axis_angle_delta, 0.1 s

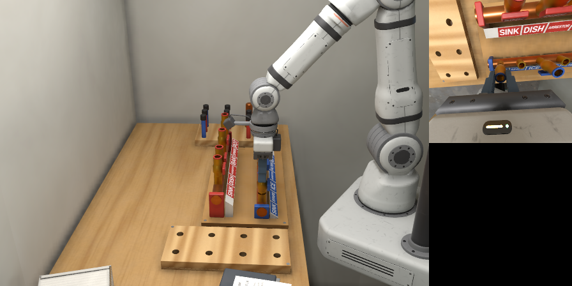R 327 200 127, 0 0 -100, 54 -84 0, 23. Base. Camera -246 1136 749, 55 -71 -43, -80 -61 -2

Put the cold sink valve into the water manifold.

position: -0.1 -0.1 -1.4; rotation: -0.66 0.75 -0.06 0.2; gripper: 1.5
base: 0.0 0.0 0.0
